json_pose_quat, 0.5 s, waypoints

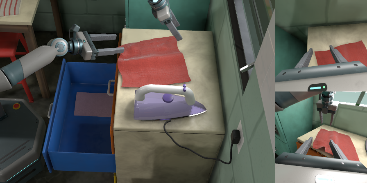R 575 506 1079, 31 91 -28, 95 -32 0, 76. L 696 749 1084, 31 39 -87, 77 -63 0, 76. Camera 1484 -237 2200, -46 44 -78, 68 73 1
{"right": {"position": [0.575, 0.506, 1.079], "rotation": [0.347, -0.651, -0.466, -0.488], "gripper": 0.076}, "left": {"position": [0.696, 0.749, 1.084], "rotation": [0.112, -0.873, -0.414, -0.233], "gripper": 0.076}}

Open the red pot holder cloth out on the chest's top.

{"right": {"position": [0.602, 0.493, 1.076], "rotation": [0.328, -0.673, -0.453, -0.483], "gripper": 0.040}, "left": {"position": [0.682, 0.725, 1.081], "rotation": [0.103, -0.880, -0.412, -0.213], "gripper": 0.049}}
